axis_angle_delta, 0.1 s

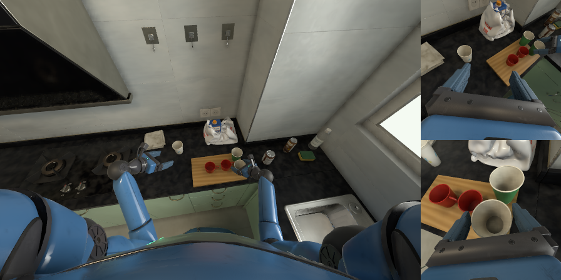R 533 -172 88, 62 43 -66, 57 -82 0, 91. L 461 252 278, 61 -45 -65, -60 -80 0, 88. Base. Head 2 53. Camera 104 2 915, 61 2 -80, 3 -100 0

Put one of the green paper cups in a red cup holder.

right position: 0.0 -0.1 0.0; gripper: 6.5
left position: 0.0 0.0 0.0
base: 0.0 0.0 0.0
